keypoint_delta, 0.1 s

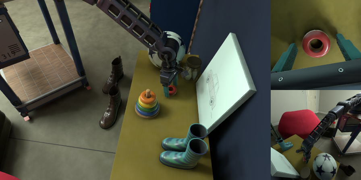R 174 692 612, 17 98 -11, -55 0 -83, 82. Camera 1187, -1 75 66, 100 1 0

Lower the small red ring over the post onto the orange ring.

R500505500483499472521500528
